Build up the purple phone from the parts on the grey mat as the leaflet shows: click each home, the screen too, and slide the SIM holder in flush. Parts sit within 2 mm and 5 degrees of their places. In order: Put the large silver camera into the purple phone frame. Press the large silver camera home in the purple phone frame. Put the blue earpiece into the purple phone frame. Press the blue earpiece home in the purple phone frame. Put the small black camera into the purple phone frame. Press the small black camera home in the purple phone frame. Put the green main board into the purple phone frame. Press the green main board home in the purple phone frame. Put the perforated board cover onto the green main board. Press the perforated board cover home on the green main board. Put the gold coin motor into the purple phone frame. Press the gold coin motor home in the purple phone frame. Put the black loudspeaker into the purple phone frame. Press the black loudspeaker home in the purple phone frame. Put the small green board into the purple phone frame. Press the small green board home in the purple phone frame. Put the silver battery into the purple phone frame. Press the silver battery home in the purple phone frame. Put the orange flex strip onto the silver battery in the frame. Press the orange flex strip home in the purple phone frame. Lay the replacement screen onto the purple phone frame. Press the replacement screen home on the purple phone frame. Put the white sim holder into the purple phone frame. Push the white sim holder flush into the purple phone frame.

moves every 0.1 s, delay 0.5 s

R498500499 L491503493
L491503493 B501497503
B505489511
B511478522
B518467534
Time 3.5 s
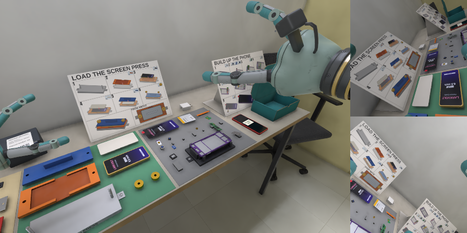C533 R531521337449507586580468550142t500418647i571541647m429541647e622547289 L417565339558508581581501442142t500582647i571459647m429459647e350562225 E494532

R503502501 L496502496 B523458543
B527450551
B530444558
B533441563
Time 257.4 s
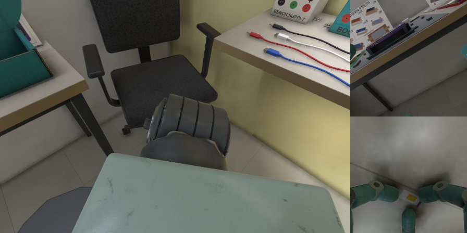C550 R499759322500600500564500423028t500478633i518511632m481511632e498630332 L367560185438506578579501562142t500582647i571459647m429459647e456562093 E420550

R500501500
R500501500
R500502500
hold
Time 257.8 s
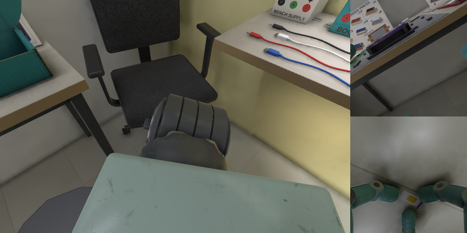C550 R499759322500600500564500423028t500478633i518511632m481511632e498631331 L367560185438506578579501562142t500582647i571459647m429459647e456562093 E420550

R500499500
Ri501500501
hold
hold
hold
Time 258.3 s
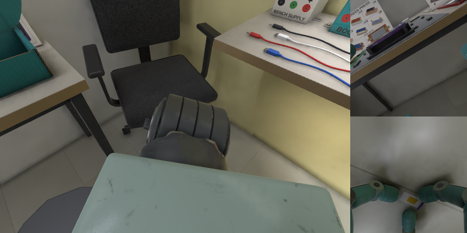C550 R498760323500600500564500423028t500478632i518511632m481511632e498631330 L367560185438506578579501562142t500582647i571459647m429459647e456562093 E420550

hold
R501500499t500505500i496498500m504498500
R501501499
Rt500505500i496497500m504498500
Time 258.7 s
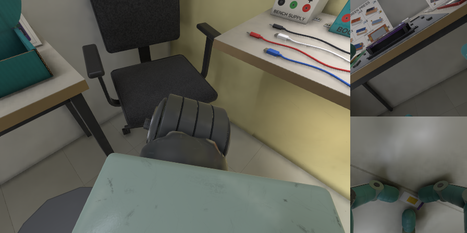C550 R498760323500600500564500423028t500478633i519511633m481511632e498631330 L367560185438506578579501562142t500582647i571459647m429459647e456562093 E420550

Rt500504500i496497500m504497500
Ri496498500
Rt500500499i498499499m502498499
Rt500502498i495498497m505497497
Ri494497497
hold
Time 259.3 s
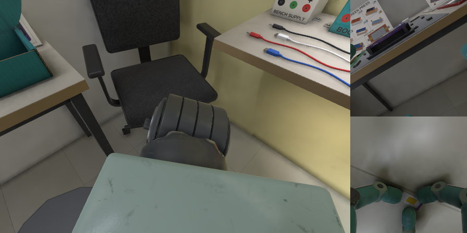C550 R499760323500600500564500423019t500483632i516509632m485509632e498631330 L367560185438506578579501562142t500582647i571459647m429459647e456562093 E420550

hold
R500499500
R500497500
R500494500m506498497
R500492500i495499497
R500490501t500502499
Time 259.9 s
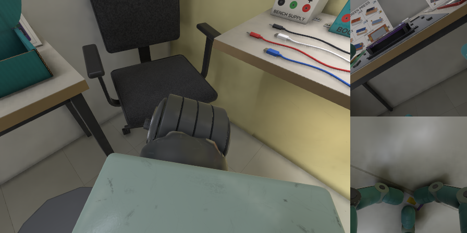C550 R499760322500600500564500423016t500484632i515507632m486507632e498631330 L367560185438506578579501562142t500582647i571459647m429459647e456562093 E420550

R500490501
R500492500
hold
hold
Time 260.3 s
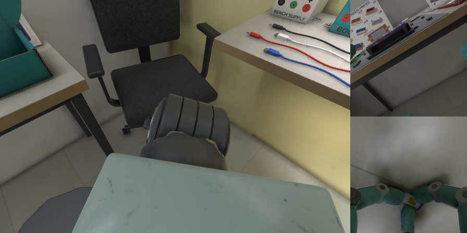C550 R499759322500600500564500423015t500485632i514507633m486507632e498630332 L367560185438506578579501562142t500582647i571459647m429459647e456562093 E420550

R500499500i494499496
hold
hold
R501491501
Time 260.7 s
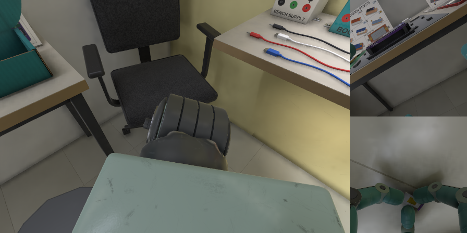C550 R499756322500600500564500423015t500485632i514507632m486507632e498628335 L367560185438506578579501562142t500582647i571459647m429459647e456562093 E420550

R501482503
R502472505
R502467505
R502464505
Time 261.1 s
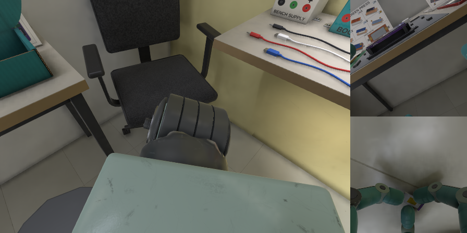C550 R499756322500600500564500423015t500485632i514507632m486507632e498628335 L367560185438506578579501562142t500582647i571459647m429459647e456562093 E420550

R502463505
R503464506m507499496
R502467505
R502477503
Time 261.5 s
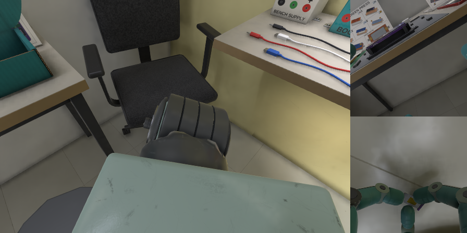C550 R499751323500600500564500423015t500485632i514507632m486507632e498623343 L367560185438506578579501562142t500582647i571459647m429459647e456562093 E420550

R501487502
hold
hold
hold
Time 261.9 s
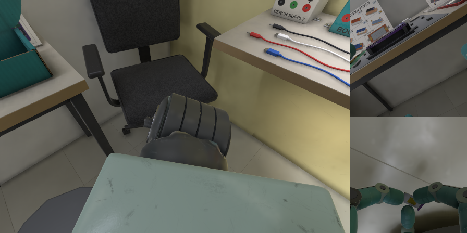C550 R500739325500600500564500423015t500485631i514507632m486507632e499614352 L367560185438506578579501562142t500582647i571459647m429459647e456562093 E420550

R500499500
R500497500 L501496500
R500493500e500494500 L501492500e500495500
R500487500t500501500e500488500 L501487500e500489500
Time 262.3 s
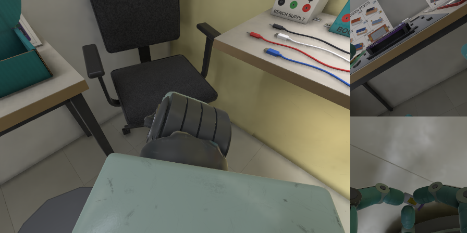C550 R500735325500600500564500423015t500485631i514507632m486507632e499612354 L367560185438506578579501562142t500582647i571459647m429459647e456562093 E420550

R500481500e499481499 L501481500e500482500
R500476500e499476499 L501475500e500477500
R500471500e499472501 L501470500e499473500
R500467500e500469503 L501466500e499471500
R501466500e500469504 L501466500e499471500
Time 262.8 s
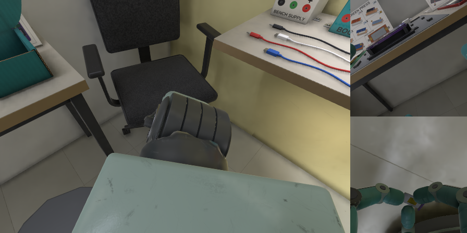C550 R500734325500600500564500423015t500485632i514507632m486507632e500612355 L368559185438506578579501562142t500582647i571459647m429459647e456562093 E420550

R501470499e500471502 L501469500e499473500
R500472500i493499496e500473500 L501471500e499474500
R500472500e500473500 L501471500e499474500
R500472500e500473500 L501472500e499474500
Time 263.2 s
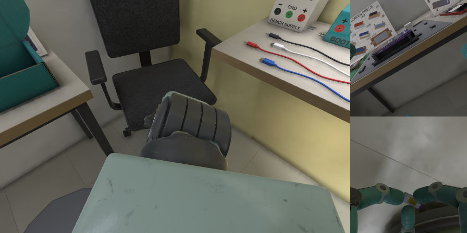C550 R500734326500600500564500423015t500485632i514507632m486507632e499611355 L368559185438506578579501562142t500582647i571459647m429459647e456561093 E420550

R501473500e500473500 L501473500e499475500
R500474500e499474499 L501474500e500475500
R500473500e500473499 L501472500e499474500
R500472500e499473499 L501471500e499473500
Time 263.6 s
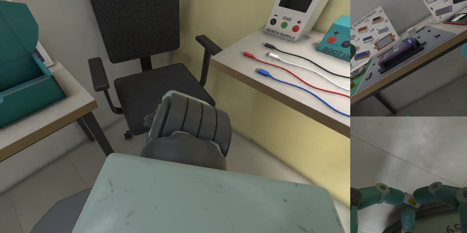C550 R500733325500600500564500423015t500485632i514507632m486507632e500611356 L368558185438506578579501562142t500582647i571459647m429459647e456561093 E420550

R500471500e500472500 L501470500e499473500
R501472500e499472500 L501471500e499474500
R500471500e500472500 L501471500e499474500
R501471500e500472500 L501471500e500473500
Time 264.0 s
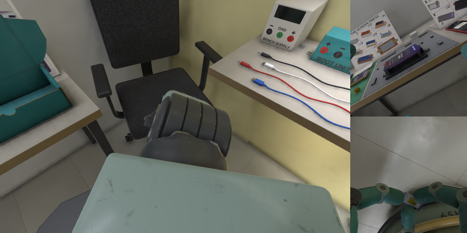C550 R500733326500600500564500423015t500485632i514507632m486507632e500611356 L368558185438506578579501562142t500582647i571459647m429459647e456561093 E420550

R500471500e500472500 L501471500e500473500
R501472500e499472500 L501471500e500473500
R500473500e499473499 L501472500e500474500
R500473500i493500497e499473499 L501472500e500474500
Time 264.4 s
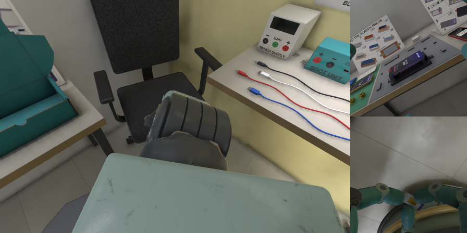C550 R500733326500600500564500423015t500485632i514507632m486507632e500611356 L368558185438506578579501562142t500582647i571459647m429459647e456561093 E420550

R500472500e500472500 L501471500e500474500
R501472500m507499496e500473500 L501471500e500474500
R500472500e500473500 L502471500e500474500
R500474500i493499496e499474499 L502474500e500475500
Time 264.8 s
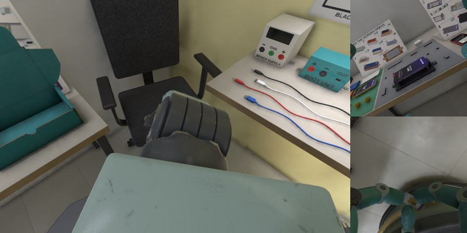C550 R500733326500600500564500423015t500485632i514507632m486507632e500611356 L367558185438506578579501562142t500582647i571459647m429459647e456561093 E420550

R500478500e499477496 L501478500e500477500
R501484500e499483496 L501483500e500482501
R501490499e499489497
Re499495499
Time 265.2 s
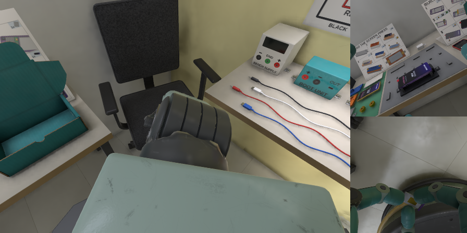C550 R500733326500600500564500423015t500485632i514507633m486507632e500611356 L367558185438506578579501562142t500582647i571459647m429459647e456561093 E420550

Rt500500499
Rm508499496
hold
R500499501t500502499i495498497m505498497
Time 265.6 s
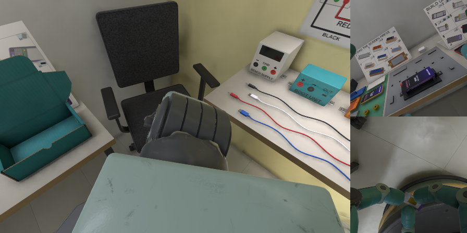C550 R500735325500600500564500423015t500485632i514507632m486507632e500612354 L367560185438506578579501562142t500582647i571459647m429459647e456562093 E420550

hold
hold
B502504498
B504509495
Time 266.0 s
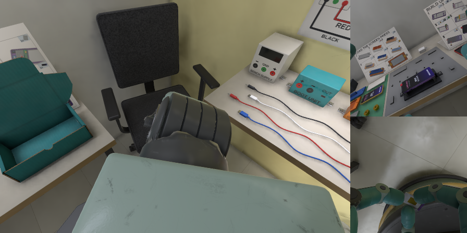C550 R500735325500600500564500423015t500485631i514507632m486507632e500612354 L368560185438506578579501562142t500582647i571459647m429459647e456562093 E420550

B507515492
B510520489
B514527486
B517532483
B519537481
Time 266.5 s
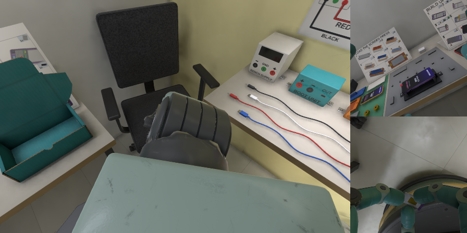C550 R500735325500600500564500423015t500485631i515507632m486507632e499612353 L367560185438506578579501562142t500582647i571459647m429459647e456562092 E420550

B521542478
Ri494498497 B524547475
B527551473
B529554471
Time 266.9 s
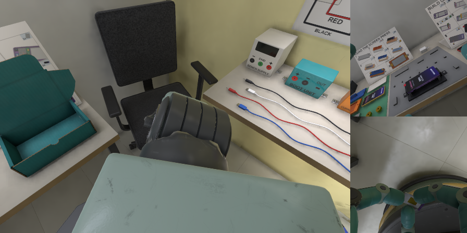C550 R500735325500600500564500423015t500485631i515507632m486507632e499612354 L367560185438506578578501562142t500582647i571459647m429459647e456562092 E420550

B531558469
B532561467
Rm506498497 B534564466
B535566464
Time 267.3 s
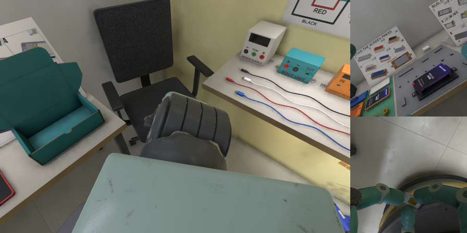C550 R500735325500600500564500423015t500485631i514507633m486507632e499612354 L367560185438506578578501562142t500582647i571459647m429459647e456562092 E420550

B536568463
B537569463
B537569463
B537570463
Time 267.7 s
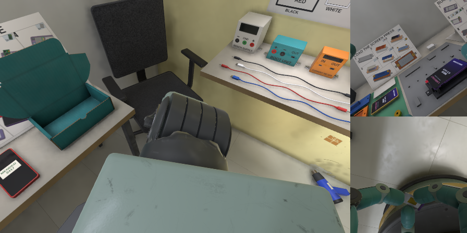C550 R500735325500600500564500423015t500485631i514507633m486507632e499612354 L367560185438506578579501562142t500582647i571459647m429459647e456562093 E420550

B537570462
B537569463
B536567463
B535566465
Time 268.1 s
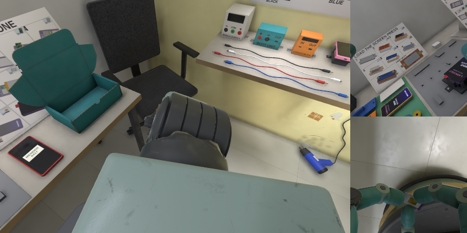C550 R500735326500600500564500423015t500485631i514507633m486507632e499612355 L367560185438506578579501562142t500582647i571459647m429459647e456562093 E420550

B534564465
B533562467
B531558469
B529555471
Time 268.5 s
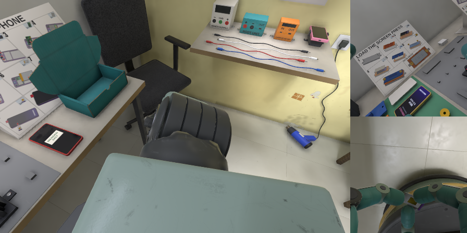C550 R500735326500600500564500423015t500485631i514507633m486507632e499612355 L367560185438506578579501562142t500582647i571459647m429459647e456562093 E420550

B527551473
B524547475
B522542477
B519537480
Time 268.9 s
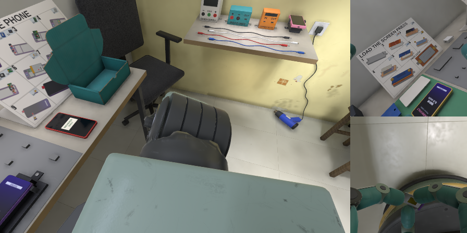C550 R500735326500600500564500423015t500485631i514507633m486507632e500612355 L368560185438506578579501562142t500582647i571459647m429459647e457562093 E420550

B516532483
B513527486
B511521488
B508516492
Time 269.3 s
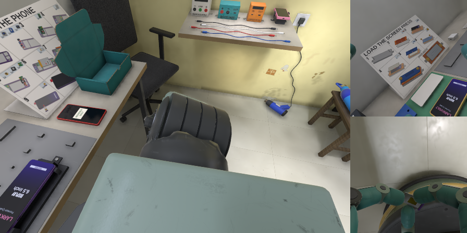C550 R501735326500600500564500423015t500485631i514507633m486507632e500612355 L368560185438506578579501562142t500582647i571459647m429459647e457562093 E420550

B505510495
hold
Rm506499497
R501500500499500501500
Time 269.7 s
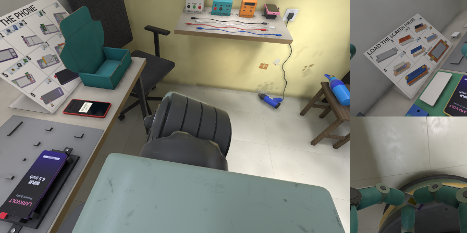C550 R501735326500600500564500423015t500485631i514507633m486507632e500612355 L368560185438506578579501562142t500582647i571459647m429459647e457562093 E420550

R501499500
hold
hold
R500499500
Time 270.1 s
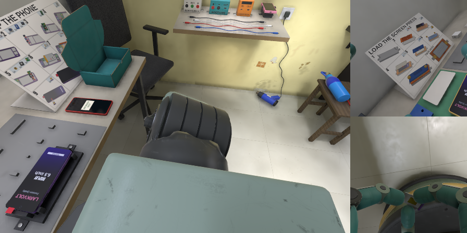C550 R501735326500600500564500423015t500486631i514507633m486507632e500612355 L368560185438506578579501562142t500582647i571459647m429459647e457562093 E420550

hold
hold
E503500
E520500
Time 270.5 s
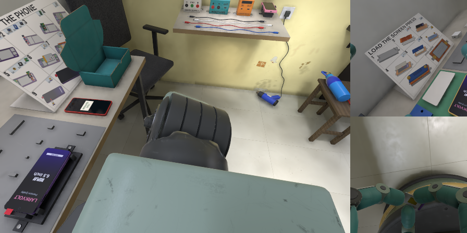C550 R500735325499600499564500423015t500486631i515507633m486507633e500612355 L368560185438506578579501562142t500582647i571459647m429459647e456562093 E420550

E549499
Ri494499496 E584499
E615498
E635498
E640497
Rt500501499 E628497
E602498
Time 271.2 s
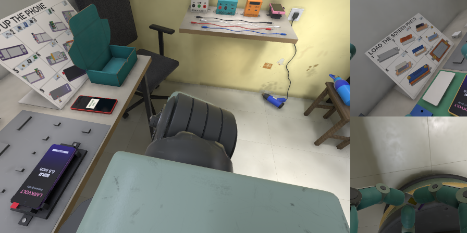C550 R510735325499600500556500417015t500486631i515507633m486507633e512612354 L364560199446506584584501554142t500582647i571459647m429459647e443562097 E426550

E565499
hold
hold
hold
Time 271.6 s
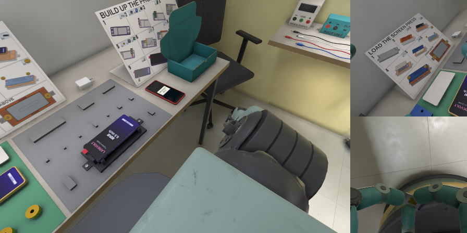C549 R555735306499600500506500400015t500486631i515507632m486507633e572612329 L365560271496506600600501504142t500582647i571459647m429459647e382562144 E456549

hold
hold
hold
R504489501500499500500
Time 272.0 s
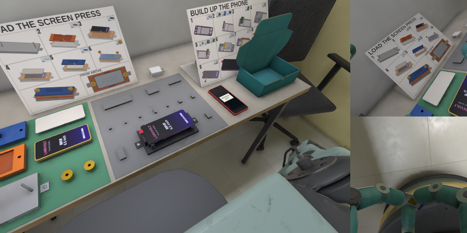C549 R574735287499600500478500402015t500486631i515507632m486507633e597612305 L382560307525506597597501475142t500582647i571459647m429459647e362562180 E472549

R508478504500498500500
R514463507500497500500
R517453509500496500500
R520444510500495500500m506499496
R522439511500494500500
